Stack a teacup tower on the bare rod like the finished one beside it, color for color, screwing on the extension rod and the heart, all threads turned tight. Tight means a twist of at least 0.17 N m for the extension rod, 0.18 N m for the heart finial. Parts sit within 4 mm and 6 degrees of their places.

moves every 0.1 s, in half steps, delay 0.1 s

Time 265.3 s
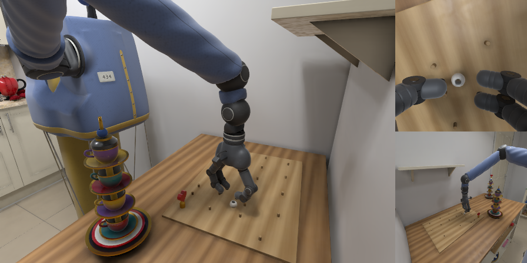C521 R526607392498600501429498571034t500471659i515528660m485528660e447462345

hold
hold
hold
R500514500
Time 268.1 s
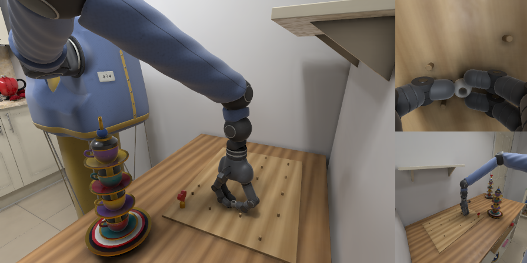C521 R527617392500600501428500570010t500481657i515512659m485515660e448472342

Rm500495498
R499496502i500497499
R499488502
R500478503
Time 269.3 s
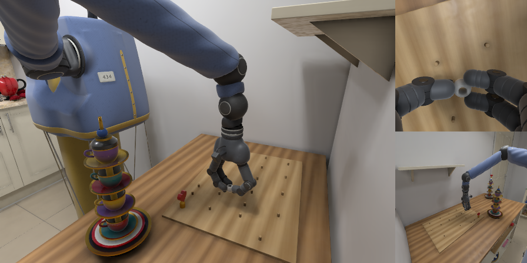C521 R520596389501600500428500570010t500481658i515512660m485515660e434457338

R432420483e424454477
R432422483e423454478
R432422483e420460478
R431422481e416464480
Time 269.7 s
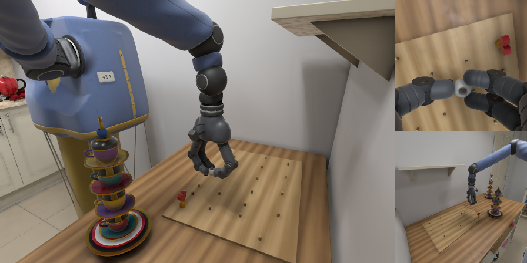C521 R506579385501600500428501569010t500481658i515512660m485515660e417447333

R430424483e415468482
R428422482e413468485
R430422483e413468488
R430422483e412472489
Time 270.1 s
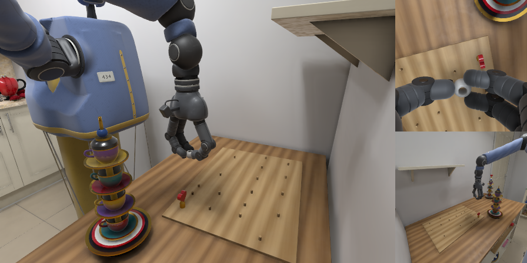C521 R490563380501600500428501570010t500481658i515512660m485515660e397439330

R431422481e412476492
R432422480e410480495
R432422480e410482498
R430424479
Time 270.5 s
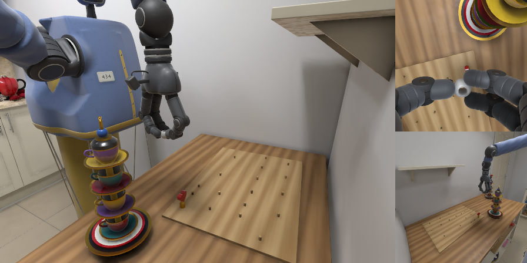C521 R475546375502600500428501569010t500481658i515512660m485515660e376434329

R427428476
R424434474
R418448474e407510496
R419464477e410514498
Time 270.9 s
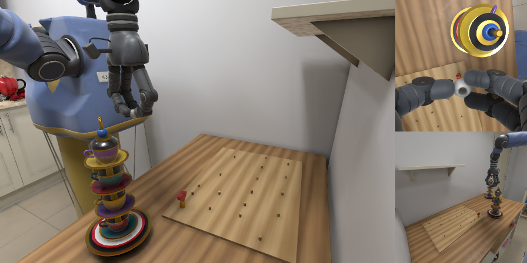C521 R459532369501600501428501570010t500481658i515512660m485515660e355435328

R431480481e424508504
R451492487e445500508
R477496494e472496506
R492498501t500503500m500494497e490500503
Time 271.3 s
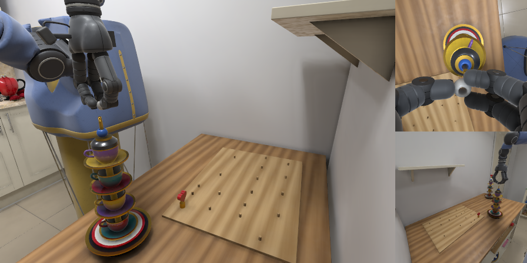C521 R446529365501600501428500570010t500481658i515512660m485515660e343435329

hold
hold
hold
hold
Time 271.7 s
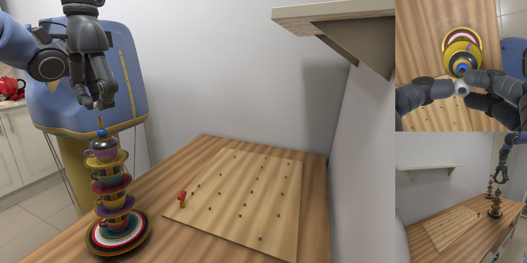C521 R446529365500600500428500570010t500481659i515512660m485515660e343434330

R498506503
R498514503
R498516503
R498512503
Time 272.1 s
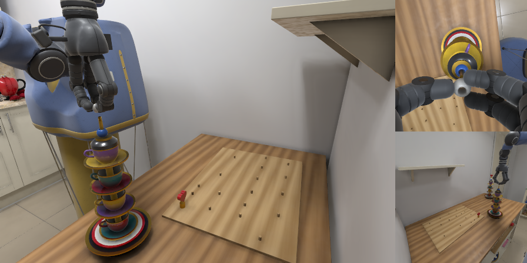C521 R445531365500600500428500570010t500481659i515512660m485515660e343436329

R499510504
R499512504
R500520503
R500528503
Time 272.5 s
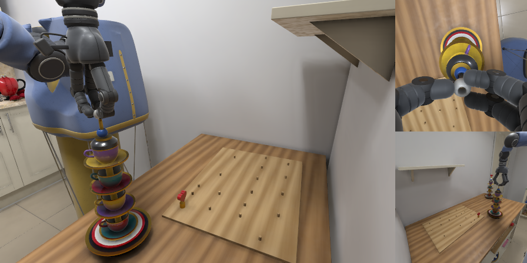C521 R445534365500600500428500569010t500481659i515512660m485515660e344438328

R499526504e501512493
R499518504
hold
Rt500503499i500498499m500496498
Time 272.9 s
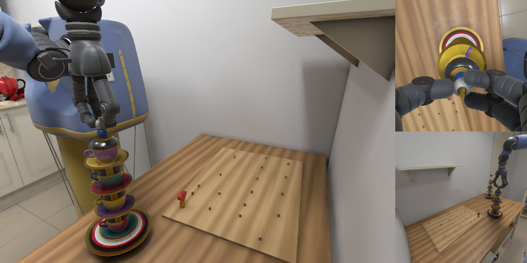C521 R445540365500600500428500570010t500481659i515512660m485515660e345439327

Rt500501500i500499500m500499500
Rt500499500i500501500m500501500
Rt500498500i500502500m500502500
Rt500496500i500504500m500504500
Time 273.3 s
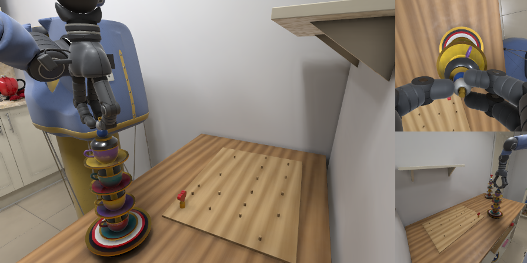C521 R445540365500600500428500570012t500480659i515512660m485516660e345439327

Rt500495500i500505500m500505500
Rt500491501i500514500m500510500
Rt500495500i500511500
hold
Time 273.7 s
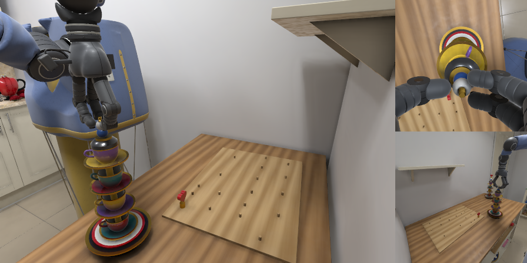C521 R445540365500600500428500570027t500473659i515522660m485523660e345439327

Rt500500499m500502500
hold
hold
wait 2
R499474502
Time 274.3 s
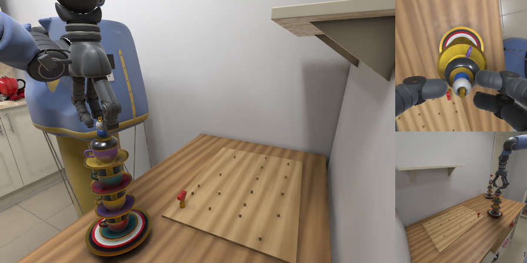C521 R445540365500600500428500570032t500472658i515526660m485527660e345439327

R503448505500498500500
R524440521500494500500
R546450539499492502500e548452523
R569486551499490502500e576456519
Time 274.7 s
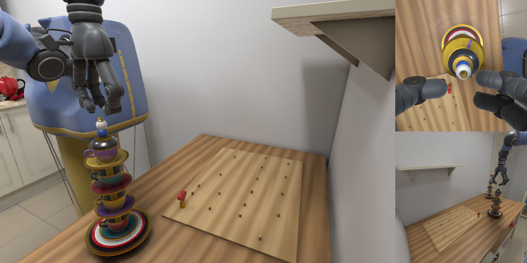C521 R450529369500600500426500567032t500472658i515526660m485527660e350431330

R578524556500490500500e594474510
R576552552500488500500e597494500
R567566547501488498500e594510497
R555580543501486498500e586522494
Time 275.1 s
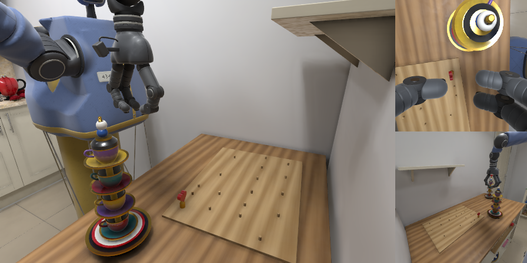C521 R467539380499600500420499560032t500472658i515526660m485527660e373426333

R549586538501486498500e583530491
R543592533501486498500e578540487
R538598530501486498500e575546485
R532602525500486497500e569550486
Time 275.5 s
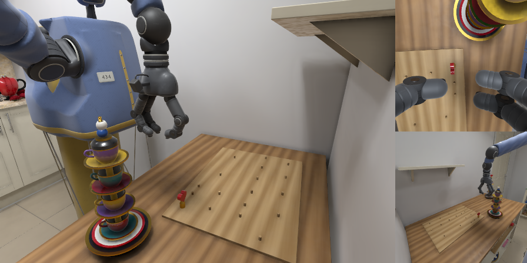C521 R477559387498600500414498551032t500472658i515526660m485527660e392433332

R526602523500486497500e565554488
R522604520500488497500e564560486
R520604516500488497500e561564487
R519602515501490498500e557564489
